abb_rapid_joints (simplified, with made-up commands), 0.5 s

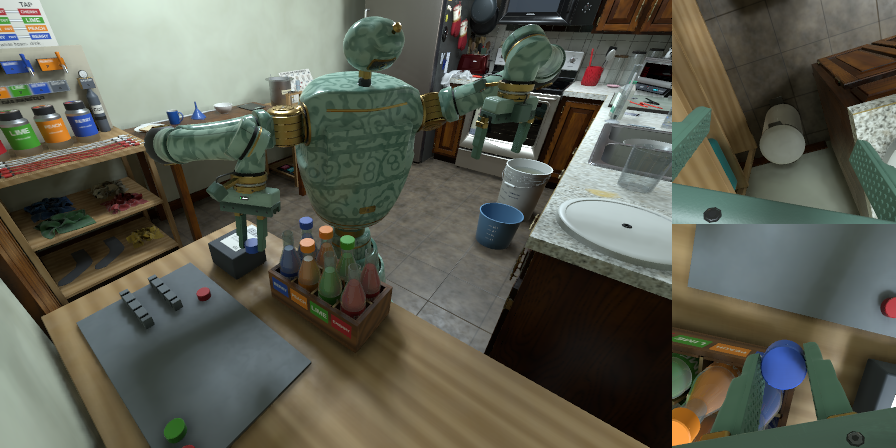R joints 99 80 -77 124 -136 121 34, 417 -395 215, 18 -12 -98, -55 -84 0, 32. L joints 135 44 -97 106 163 -124 106, 426 199 349, 0 0 -100, 0 100 0, 110. Torso joints 295. Base. Camera 979 -406 615, -79 28 -55, 33 94 0
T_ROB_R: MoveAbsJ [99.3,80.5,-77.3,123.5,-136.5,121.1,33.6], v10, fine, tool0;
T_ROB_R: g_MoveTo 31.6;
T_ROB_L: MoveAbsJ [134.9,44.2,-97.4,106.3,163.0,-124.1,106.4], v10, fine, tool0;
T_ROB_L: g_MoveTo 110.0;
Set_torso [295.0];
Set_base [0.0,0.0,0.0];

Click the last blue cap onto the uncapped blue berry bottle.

T_ROB_R: MoveAbsJ [105.1,71.1,-73.0,133.0,-135.3,135.2,43.9], v200, fine, tool0;
T_ROB_R: g_MoveTo 21.8;
T_ROB_L: MoveAbsJ [134.9,44.2,-97.4,106.4,162.9,-124.0,106.4], v10, fine, tool0;
Set_base [-0.1,-0.1,0.0];
